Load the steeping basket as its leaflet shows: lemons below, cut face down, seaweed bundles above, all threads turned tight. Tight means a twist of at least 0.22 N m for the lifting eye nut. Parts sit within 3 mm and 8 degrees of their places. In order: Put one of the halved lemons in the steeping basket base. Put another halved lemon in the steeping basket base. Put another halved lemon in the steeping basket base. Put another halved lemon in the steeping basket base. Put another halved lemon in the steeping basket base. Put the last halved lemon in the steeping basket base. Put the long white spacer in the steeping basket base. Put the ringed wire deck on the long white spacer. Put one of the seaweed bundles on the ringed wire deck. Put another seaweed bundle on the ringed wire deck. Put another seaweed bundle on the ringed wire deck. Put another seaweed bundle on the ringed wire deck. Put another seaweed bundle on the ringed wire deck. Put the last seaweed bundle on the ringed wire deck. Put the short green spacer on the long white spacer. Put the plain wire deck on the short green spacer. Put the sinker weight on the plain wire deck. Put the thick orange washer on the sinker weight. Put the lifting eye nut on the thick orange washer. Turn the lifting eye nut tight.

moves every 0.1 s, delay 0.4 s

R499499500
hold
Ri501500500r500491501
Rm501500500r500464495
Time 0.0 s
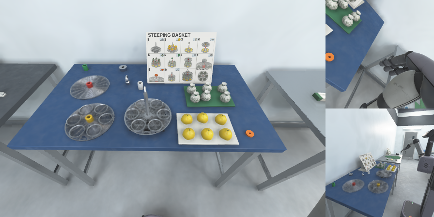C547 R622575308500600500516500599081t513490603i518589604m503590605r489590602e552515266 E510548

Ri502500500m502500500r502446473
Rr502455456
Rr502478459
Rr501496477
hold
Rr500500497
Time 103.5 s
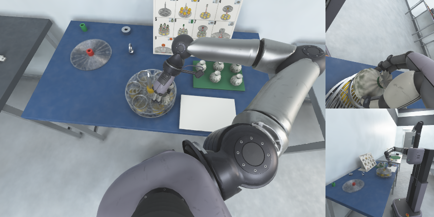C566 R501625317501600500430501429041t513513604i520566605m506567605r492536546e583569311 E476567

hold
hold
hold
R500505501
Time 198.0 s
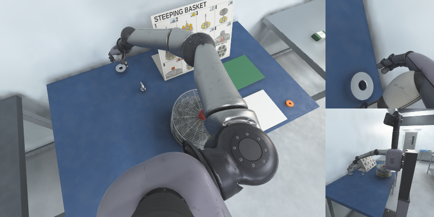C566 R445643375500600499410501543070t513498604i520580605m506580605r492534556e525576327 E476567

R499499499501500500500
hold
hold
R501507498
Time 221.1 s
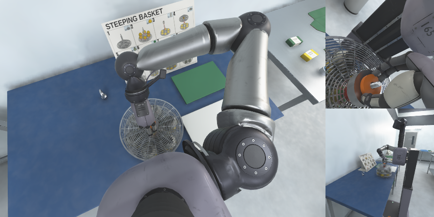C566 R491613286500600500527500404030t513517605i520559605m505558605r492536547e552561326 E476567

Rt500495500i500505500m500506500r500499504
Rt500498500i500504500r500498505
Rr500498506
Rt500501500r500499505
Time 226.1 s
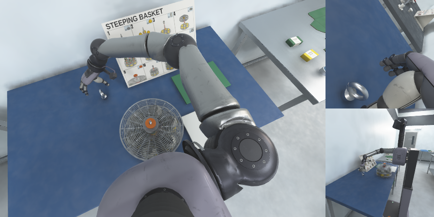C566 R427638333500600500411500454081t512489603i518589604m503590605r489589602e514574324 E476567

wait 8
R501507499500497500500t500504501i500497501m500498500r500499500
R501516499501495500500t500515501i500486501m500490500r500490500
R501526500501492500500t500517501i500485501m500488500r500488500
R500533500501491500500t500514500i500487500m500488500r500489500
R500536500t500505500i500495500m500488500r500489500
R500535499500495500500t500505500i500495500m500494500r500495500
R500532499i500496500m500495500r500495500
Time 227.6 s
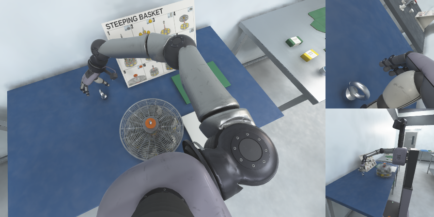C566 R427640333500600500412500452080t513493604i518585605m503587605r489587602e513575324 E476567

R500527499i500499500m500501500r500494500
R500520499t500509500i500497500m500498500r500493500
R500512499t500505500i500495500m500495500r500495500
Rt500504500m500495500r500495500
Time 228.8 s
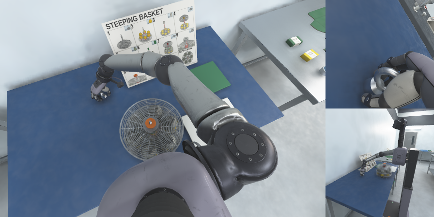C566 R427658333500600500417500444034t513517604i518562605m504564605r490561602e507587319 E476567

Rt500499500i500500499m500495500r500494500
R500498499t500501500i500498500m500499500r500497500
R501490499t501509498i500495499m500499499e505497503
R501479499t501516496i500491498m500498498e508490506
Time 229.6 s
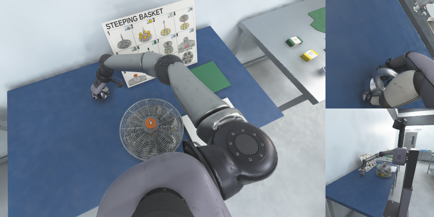C566 R427658333500600500417500444024t513520605i518556606m504556606r490550602e507587319 E476567

R500433499500479500500t501515496i499492498
R499432499500476500500t501516495m501493497
R499433498500475500500i499492497
R500435498500475499500m501492497
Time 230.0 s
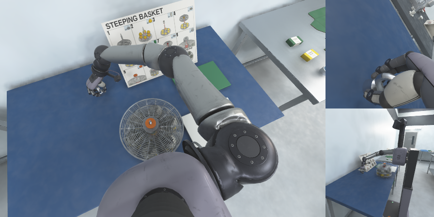C566 R427646333500600500419500442020t513523604i518554605m503557605r490549602e510580322 E476567

R500444498500478499500
R500455498500482500500
R500471498500488500500
hold
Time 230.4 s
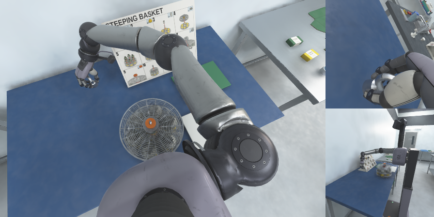C566 R427626334500600500434500425019t513524604i518553605m503557606r490549602e506571321 E476567

hold
R501497499
hold
hold
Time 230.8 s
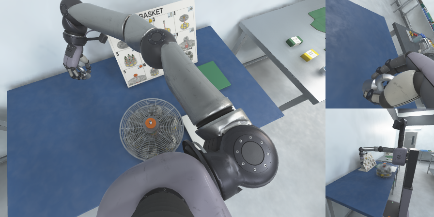C566 R427611333500600500451500413019t513524604i517553605m503557606r490549602e499565317 E476567

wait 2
Rt500515495i500492498 B493497500
B482492500
B468487501
B457482501
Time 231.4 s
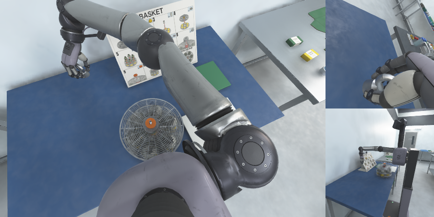C566 R427609333500600500453500412019t513524604i517553605m503557606r490549602e498565316 E476567

B448478501
B442476501
B441475501
B443476501
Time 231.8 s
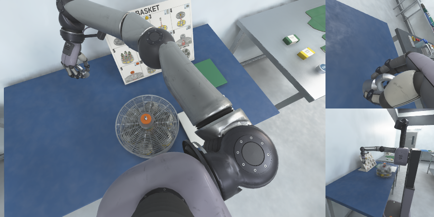C566 R428609333500600500453500412019t513523604i518553605m503557606r490549603e498564317 E476567

B448478501
B456482500
B468486500
B481492500
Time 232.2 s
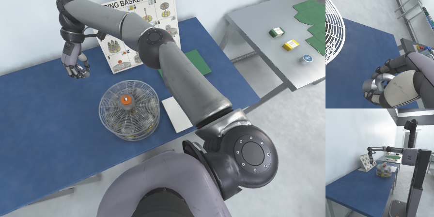C566 R427609333500600500453500412019t513523604i518553605m503557606r490549603e496565319 E476567

hold
hold
hold
hold
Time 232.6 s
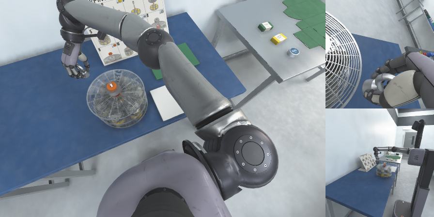C566 R427609334500600501453500412019t513523604i518553605m503557606r490549603e497565317 E476567

hold
hold
hold
hold
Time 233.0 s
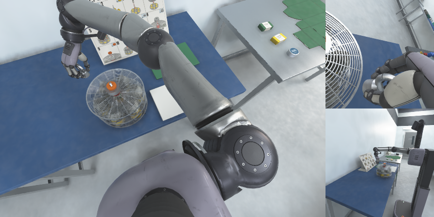C566 R428610333500600500453500412019t513523604i518553605m503557606r490549603e499565316 E476567

R507495495500496500500
R516491491500491500500
R528487487500485500500
R536484484500481500500
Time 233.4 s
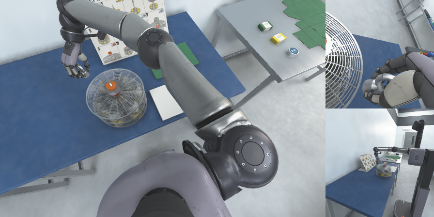C566 R427609333500600500453500412019t513523604i518553605m503557606r490549603e498565316 E476567

R541483482500478500500
R543482480500476500500
R543482479500476500500
R542483479500476499500
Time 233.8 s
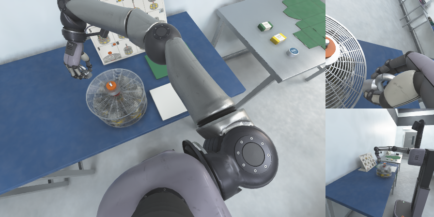C566 R432607331500600500462500408019t513523604i518553605m503557606r490549603e502563319 E476567

R533493483499481499500
R523502488499487499500
R513507493499493500500
hold
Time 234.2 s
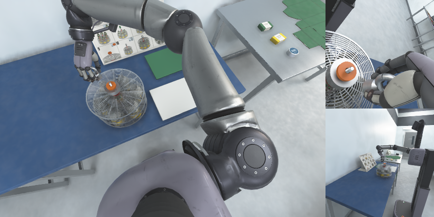C566 R445602326499600501485501401019t513523604i518553605m503557606r490549603e513559323 E476567

Rt499515495m501491496r500500499
hold
hold
hold
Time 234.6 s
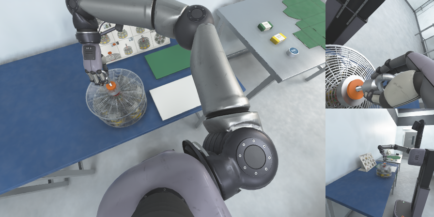C566 R452602323500600500499500400019t513523604i518553605m503557606r490549603e519557325 E476567

hold
R499503499500500497500
R498508499500500496500t502516496i499494498e493507499
R498512499500500495500
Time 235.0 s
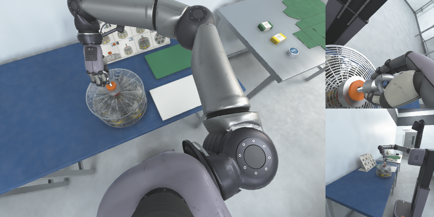C566 R453603323500600500500500400019t511523604i518552605m504557605r490549602e520558325 E476567

R498513499
R500513499
R501513499
R500511499
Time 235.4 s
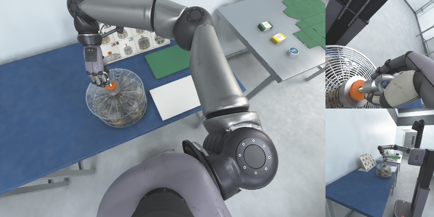C566 R453604323502600500500500400019t511523604i518552605m504557605r490549602e519558325 E476567

hold
hold
hold
R496503499501508500500t498516495m500493498
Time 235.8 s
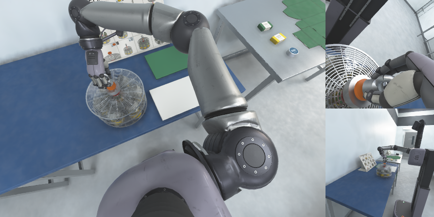C566 R453608323505600500500500400019t514523605i518553605m504556604r490549602e517561325 E476567

R496503499501516500500
R496503499500523500500
R496503499500526500500
R495503499500527500500
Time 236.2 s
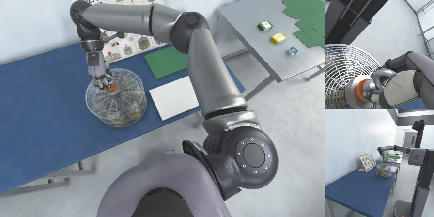C566 R453609323504600500500500400019t515523605i518553605m504556604r490549602e517561325 E476567

R495503499500528500500
R495503499500528501500e526500503
R495502499500528501500
R495502500500528501500t497517495m500494498
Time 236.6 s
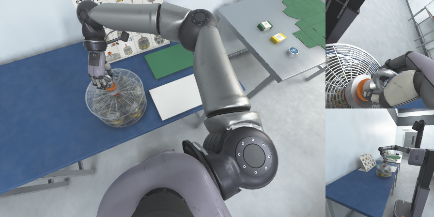C566 R452609323505600499478500402019t514523604i518553605m504556604r490549602e521560326 E476567

R495502500500528500500
R495503500500528500500
R495503500500528500500
R495502500500528501500
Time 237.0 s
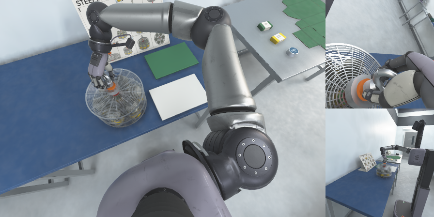C566 R452609322504600498451501413019t514522605i518553605m504555604r490549602e528559327 E476567

R495503501500526501500t497513496i500495499m500496499
R495503501500520501500t499505499i500499500m500499500
Rt500499500i500501500m500501500r500501500
Rt500498500i500503500m500502500r500503500
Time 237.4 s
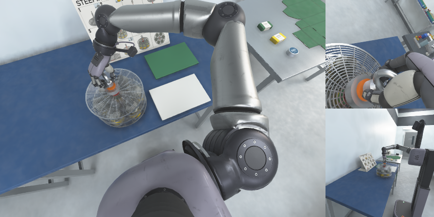C566 R452609322504600498428501431019t514522605i518552605m504555604r490549602e535557327 E476567

Rt500498500i500504500m500504500r500504500
Rt499498500i500505500m500505500r500505500
Rt498491499i500514500m500513500r500514501
Rt498487499i500515500m500513501r500518501
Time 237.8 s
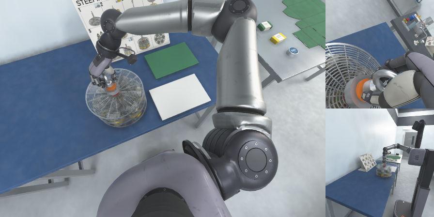C566 R451609322502600497416500446023t515519605i518553605m504555604r490550602e540554327 E476567

Rt498489499
Rt499495500r500509500
Rt499500500
hold
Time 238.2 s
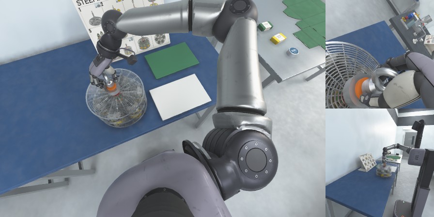C566 R451609322502600497415500447038t514513605i518563605m504564604r489559602e541554326 E476567

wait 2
R499490498
R499481498e501496499
R495474496502500501500
R493474494503500501500
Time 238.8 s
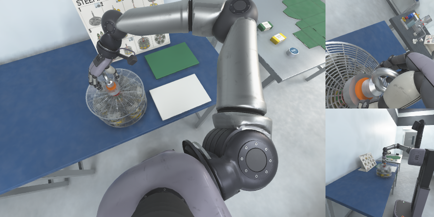C566 R451610322502600497415500447052t512506604i518571605m504571605r489572603e541554326 E476567

R493481488503499502500
R495489482502498501500
R494495478
R491498479501497500500
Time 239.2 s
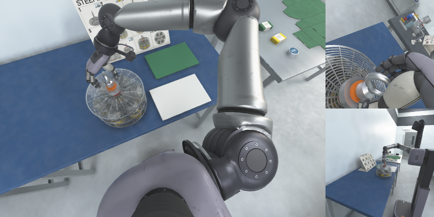C566 R451604322502600497415500447052t512506604i518571605m504571605r489572603e541553326 E476567

R485500483500497500500
R481500488500497500500
R479500495500497500500t501504501
R479499502500497500500t501505501
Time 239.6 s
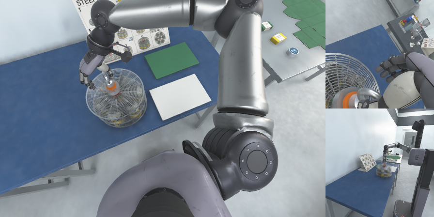C566 R449601317500600500416500446052t512506604i518571605m504571605r489572603e540550325 E476567

R482499510500497500500t500506501
R488500517500497500500t498507500
R496501521500497500500t496505500
R505502522500497500500t495502499
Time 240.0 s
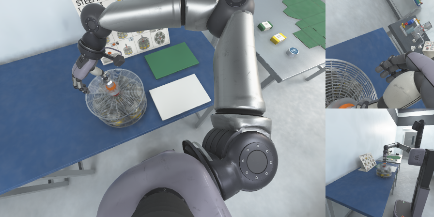C566 R444601314501600500418501443056t514503604i518571605m504571605r489572603e535549325 E476567

R513502518500497500500t494499499
R520502512500497500500t496496499
R522501503500497500500t497494500
R522501495500497500500t500493500
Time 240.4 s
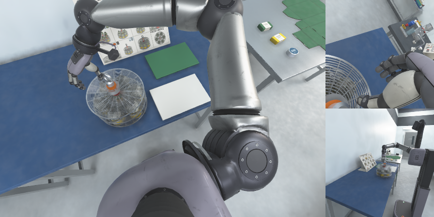C566 R441601319501600500419501441047t515512605i518571605m504571605r489572603e531550326 E476567

R518500486500497500500t502493500e518501500
R512500480500497500500t504494500e514501500
R504499477t505495501
R496499477500497500500t506497501
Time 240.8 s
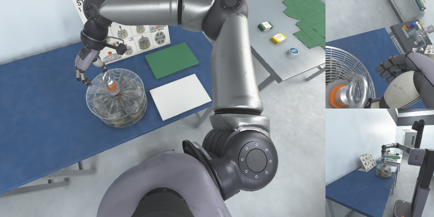C566 R447601321501600500422501438049t508510604i518571605m504571605r489572603e536551325 E476567

R489499481t506500501
R483499485500497500500t506503501
R479499493t505505500
R478499500500497500500t504507500
